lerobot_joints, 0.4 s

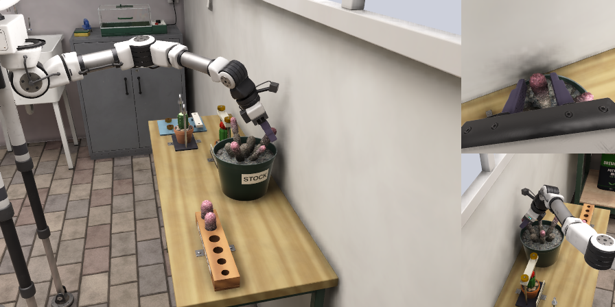R joints -15 99 97 70 103 64 -53, 947 -233 933, 51 -10 -85, -14 -99 3, 43. Torso joints 613. Camera 564 -1343 1455, 20 87 -45, 97 -22 0
{"j1.pos": -15.3, "j2.pos": 98.5, "j3.pos": 97.4, "j4.pos": 70.3, "j5.pos": 103.0, "j6.pos": 63.9, "j7.pos": -52.9, "grip.pos": 39, "t1.pos": 612.6}

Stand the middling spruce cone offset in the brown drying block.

{"j1.pos": -15.3, "j2.pos": 98.5, "j3.pos": 97.4, "j4.pos": 70.3, "j5.pos": 103.0, "j6.pos": 63.9, "j7.pos": -52.8, "grip.pos": 24, "t1.pos": 612.6}
